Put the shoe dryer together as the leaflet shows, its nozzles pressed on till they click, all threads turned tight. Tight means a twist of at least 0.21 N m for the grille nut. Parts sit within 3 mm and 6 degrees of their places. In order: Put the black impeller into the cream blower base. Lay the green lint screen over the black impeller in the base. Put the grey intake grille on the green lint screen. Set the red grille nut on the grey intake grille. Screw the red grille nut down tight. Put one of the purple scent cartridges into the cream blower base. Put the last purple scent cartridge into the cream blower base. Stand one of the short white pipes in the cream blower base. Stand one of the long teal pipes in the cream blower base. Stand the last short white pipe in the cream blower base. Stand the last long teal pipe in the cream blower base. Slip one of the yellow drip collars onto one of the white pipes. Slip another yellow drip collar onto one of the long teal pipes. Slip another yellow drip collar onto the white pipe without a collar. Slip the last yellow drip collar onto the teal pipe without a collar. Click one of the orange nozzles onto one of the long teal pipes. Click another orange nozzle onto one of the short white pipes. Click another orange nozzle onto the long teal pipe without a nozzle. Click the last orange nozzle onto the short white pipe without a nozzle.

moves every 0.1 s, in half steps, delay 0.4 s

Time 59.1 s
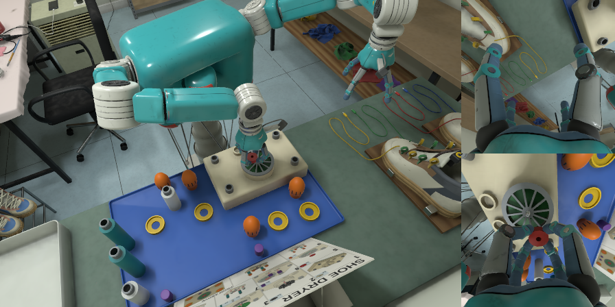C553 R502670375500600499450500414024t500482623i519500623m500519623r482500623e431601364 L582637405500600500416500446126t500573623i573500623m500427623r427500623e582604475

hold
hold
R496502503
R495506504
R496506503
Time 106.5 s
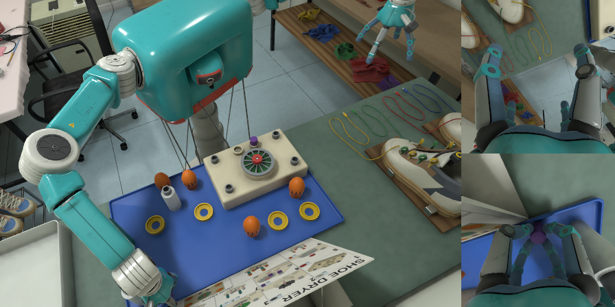C553 R439699288501600499426502567024t500480623i519500624m500518623r482500623e397608335 L596623425500600500428500431126t500573623i573500623m500427623r427500623e583597491

R541460590502484501500t500518490i473500483m500474484r524500485
R541464592500484500500
R543466593500484500500
R543468593500484500500
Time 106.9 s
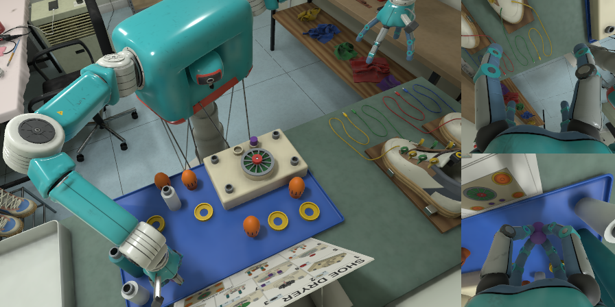C553 R445689300501600498421502561019t500483622i517500623m500516622r485500622e393599338 L596623425500600500428500431126t500573623i573500623m500427623r427500623e583597491

R543470593501484498500e525474504
R541472592503484499500
R540472594502484501500
R543474593500484500500
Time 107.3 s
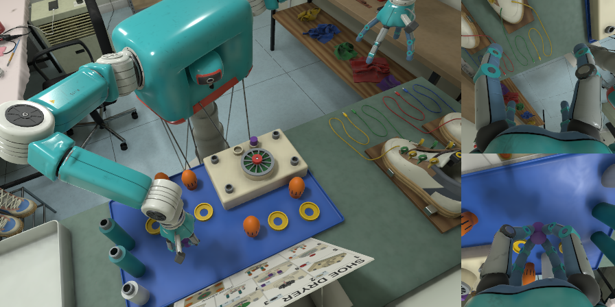C553 R454681320501600498414502551019t500483622i517500623m500516622r485500622e393593340 L596623425500600500428500431126t500573623i573500623m500427623r427500623e583597491

R543474593500484500500
R543476593500484500500e562474508
R543480593500484500500e570472513
R544482596501484498500e574478515
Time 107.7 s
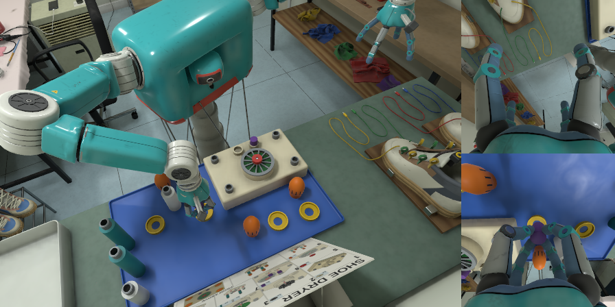C553 R465675344501600499408501539019t500483622i517500623m500516622r485500622e402586341 L596623425500600500428500431126t500573623i573500623m500427623r427500623e583597491

R542484595503484499500e578482519
R542490595502484501500
R543498593500484500500
R542514591500484500500
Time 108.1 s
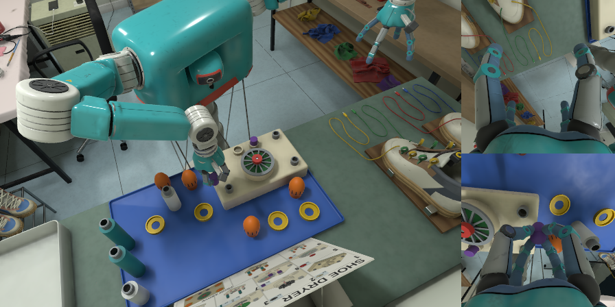C553 R473671362501600498404501528019t500483622i517500623m500516622r485500622e413582342 L596623425500600500428500431126t500573623i573500623m500427623r427500623e583597491

R538528582500486500500
R526540557501490498500
R513544532501494498500m499474483
R502528513
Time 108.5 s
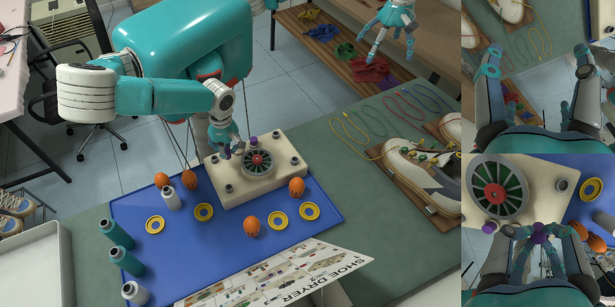C553 R483669383501600499401501516019t500483622i517500623m500516622r485500622e432579347 L596623425500600500428500431126t500573623i573500623m500427623r427500623e583597491

Re509500505
R499498502
hold
hold
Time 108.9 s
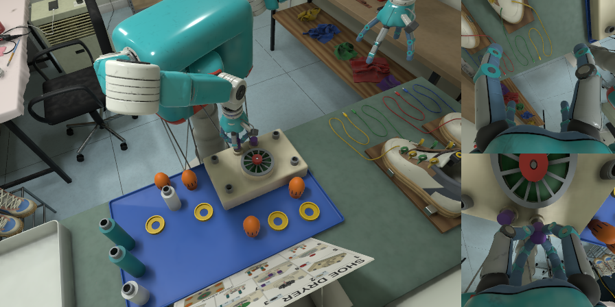C553 R489679396501600499400501508019t500483622i517500623m500516622r485500622e449584353 L596623425500600500428500431126t500573623i573500623m500427623r427500623e583597491

R497498501497500496500
R496500503494500494500i472500482m499474483r523500486
R498504504m499474483
R499508502m499474483
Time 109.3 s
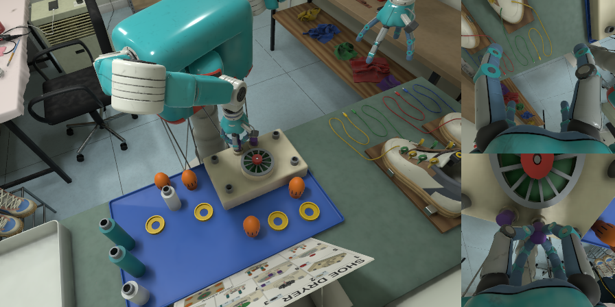C553 R489679397501600499400501508019t500483622i517500623m500516622r485500622e449583353 L596623425500600500428500431126t500573623i573500623m500427623r427500623e583596491

R498516499m499474483
R497520501m499474483
R498514504m498474483
Rt500520488i469500479m498471480r526500483
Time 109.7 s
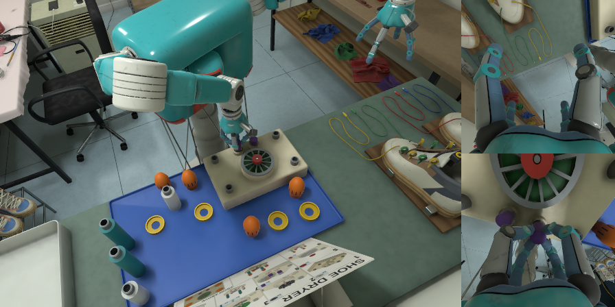C553 R489680397504600496400504508019t500483622i517500623m500516622r485500622e450583354 L596623425500600500428500431126t500573623i573500623m500427623r427500623e583596491

R497506501500500500500t500523486i467500476m499468477r529500480
Rt500525483i464500472m499466473r532500476
R497504501m499466473
R497506501t500525484m498466473
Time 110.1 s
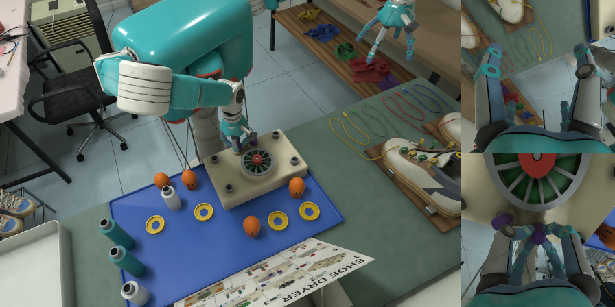C553 R489683397504600496400504508019t500483622i517500623m500515622r485500622e451585354 L596622425500600500428500431126t500573623i573500623m500427623r427500623e583596491

R497512501m498466473
R497520501m498466473
R497524501m498466473
R497524501m498466473
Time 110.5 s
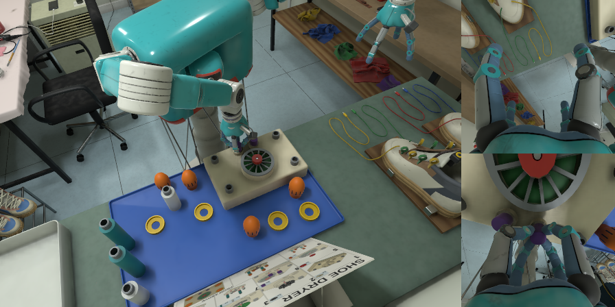C553 R489683397504600496400504508018t500484622i517500622m500515622r485500622e452585354 L596623425500600500428500431126t500573623i573500623m500427623r427500623e583597491

hold
R497518501
R497508501
R497498501
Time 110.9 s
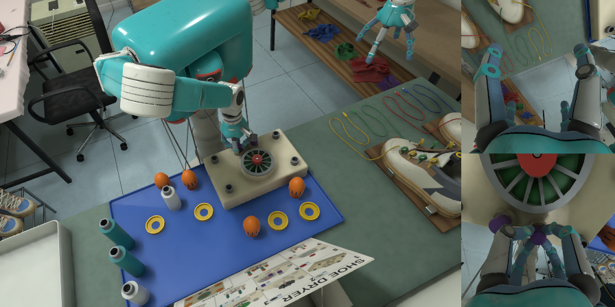C553 R489685397505600496400505508018t500484622i517500622m500515621r485500621e452586354 L596622426500600499428500431126t500573623i573500623m500427623r427500623e583596491

R497498501
Ri465500473m500466474r532500475
Rt500523486i467500477m500469478r530500479
Rt500525484i465500473m500466474r532500475
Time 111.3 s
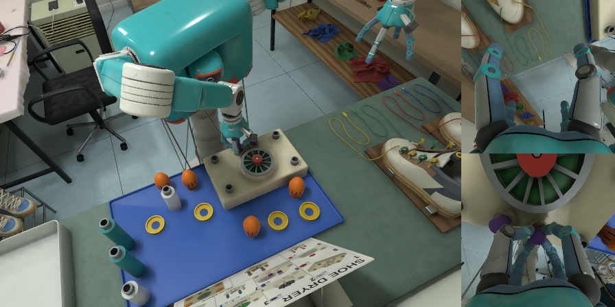C553 R489685397504600496400505508018t500483622i517500622m500515621r485500621e452586354 L596623425500600500428500431126t500573623i573500623m500427623r427500623e583597491

Rt500519489i471500482m500473482r526500483
R497496501t500507497i489500495m500490495r510500495
Rt500499500i501500500m500501500r499500500
R499496502t500498500i502500500m500502500r498500500
Rt500497500i503500500m500503500r498500500
Rt500497500i503500500m500503500r497500500
R498492499t500488500i512500499m500513500r487500500
R493466496t500483500i517500500m500519501r481500501
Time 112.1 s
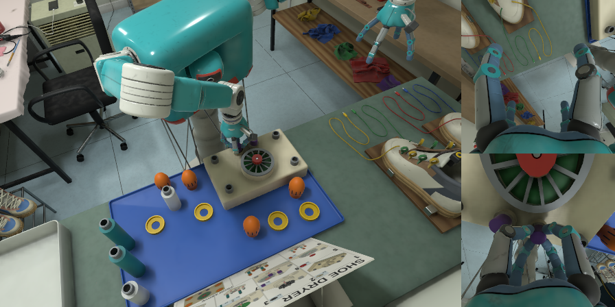C553 R489685397504600496400504508021t500482623i518500623m500516622r484500622e452586354 L596623425500600500428500431126t500573623i573500623m500427623r427500623e583596491

R486438492i515500500e458456498
R468422479502500501500t500492500e430448490
R449418464503500504500r495500500
R433430451503500504500
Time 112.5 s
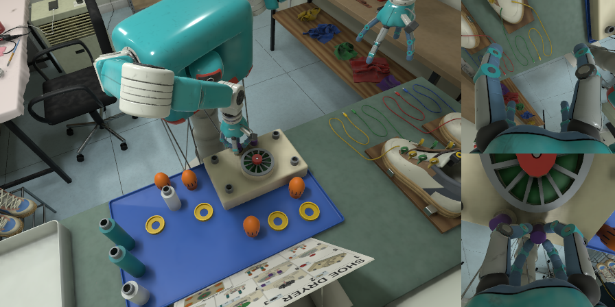C553 R489684396504600496400504508031t500476623i523500623m500521622r479500622e452586354 L596623425500600500428500431126t500573623i573500623m500427623r427500623e583596491

R423448445504500505500
R417462442504500505500m500501500
R415470439503500506500
R413480438503500506500
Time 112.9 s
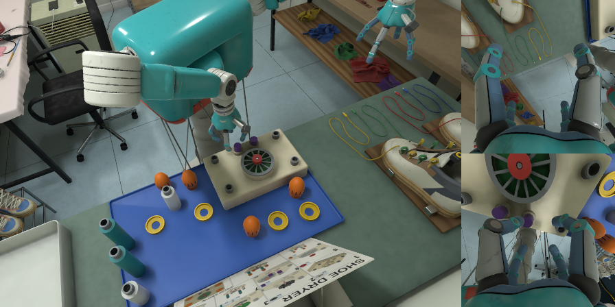C553 R483669391503600497400503508061t500462623i537500623m500537623r463500623e437576351 L596622425500600500428500431126t500573623i573500623m500427623r427500623e583596491

R413488438503500506500e373528505
R413498438503500506500e380534513
R415510439504500505500e389544518
R422534442503500504500
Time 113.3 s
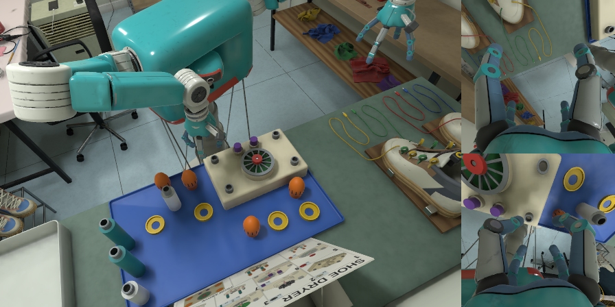C553 R465660378500600500400500508062t500462623i538500623m500538623r462500623e407576345 L596623425500600500428500431126t500573623i573500623m500427623r427500623e583597491

R435554452502500505500
R457562470
R478558486
R493534496
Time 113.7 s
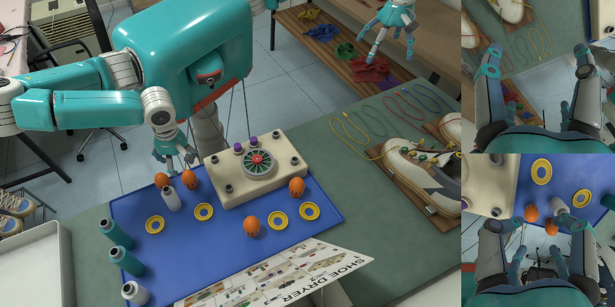C553 R443661362496600504400495508062t500462623i538500623m500538623r462500623e375587349 L596622425500600500428500431126t500573623i573500623m500427623r427500623e583597491

R497510501
hold
hold
R499522497t500504500i496500500m500496500r504500500
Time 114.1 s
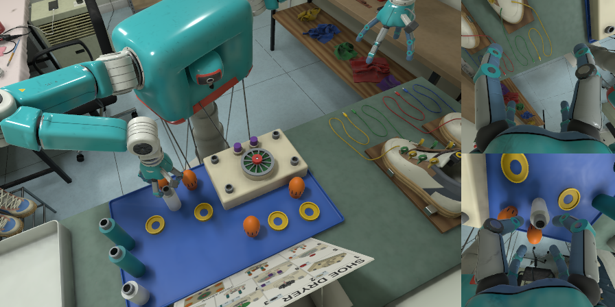C553 R435673356493600505401493508062t500462623i538500623m500538623r462500623e372591349 L596623425500600500428500431126t500573623i573500623m500427623r427500623e583597491

R500546496i495500500m500495500
R499556497t500505500i495500500m500495500r505500500
R500556500t500505500i495500500m500495500r505500500
R499546502t500504500i495500500m500495500r505500500
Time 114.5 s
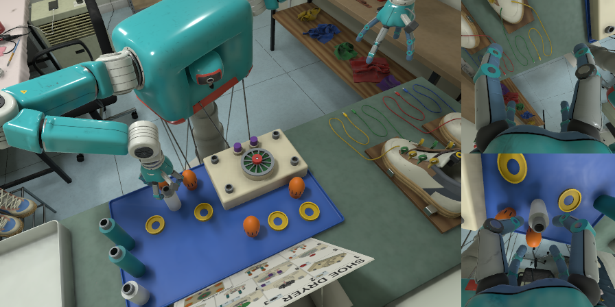C553 R435675356493600505401493508062t500462623i538500623m500538623r462500623e372592348 L596623425500600500428500431126t500573623i573500623m500427623r427500623e583597491

R499532502t500504500i495500500m500495500r504500500
R499516502t500504500i495500500m500495500r504500500
R497504501t500504500i495500500m500495500r504500500
Rt500504500i495500500m500495500r504500500
